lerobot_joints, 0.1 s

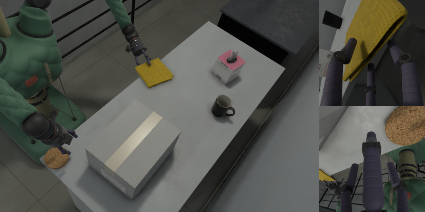R joints 5 32 19 78 -3 48 4, 602 -168 109, 4 31 -95, -13 -94 -31, 67. L joints 59 13 80 47 89 61 -6, 502 457 -6, 91 -31 -29, -42 -77 -48, 60. Torso joints 133. Camera 1076 -389 1124, -26 50 -83, 77 63 14
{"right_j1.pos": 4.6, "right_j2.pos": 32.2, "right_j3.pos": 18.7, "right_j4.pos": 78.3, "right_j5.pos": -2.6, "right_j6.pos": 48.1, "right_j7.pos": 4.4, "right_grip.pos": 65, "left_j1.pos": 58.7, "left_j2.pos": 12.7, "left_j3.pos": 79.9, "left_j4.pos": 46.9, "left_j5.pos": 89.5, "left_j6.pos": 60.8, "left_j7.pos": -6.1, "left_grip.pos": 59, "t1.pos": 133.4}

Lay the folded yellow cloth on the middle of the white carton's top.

{"right_j1.pos": 4.6, "right_j2.pos": 32.2, "right_j3.pos": 18.7, "right_j4.pos": 78.3, "right_j5.pos": -2.6, "right_j6.pos": 48.1, "right_j7.pos": 4.4, "right_grip.pos": 65, "left_j1.pos": 58.3, "left_j2.pos": 10.1, "left_j3.pos": 80.1, "left_j4.pos": 48.6, "left_j5.pos": 89.2, "left_j6.pos": 60.4, "left_j7.pos": -5.2, "left_grip.pos": 35, "t1.pos": 133.4}
